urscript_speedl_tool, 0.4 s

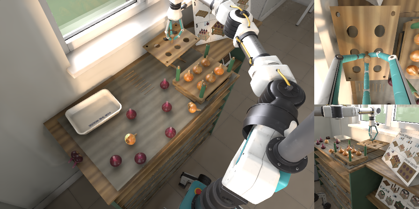R 79 822 1037, -3 100 5, 24 5 -97, 10, tips 0 -10 198, 11 6 199, -10 6 199. Base. Camera 969, -1 83 56, 100 1 0

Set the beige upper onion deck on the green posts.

speedl(in_tool([0.056, 0.118, -0.133, -0.03, 0.02, 0.00]), a=5)
rq_move(255)
set_thumb([0.000, 0.000, 0.000])
set_index([0.000, 0.000, 0.000])
set_middle([0.000, 0.000, 0.000])
set_base([0.000, 0.000, 0.000])
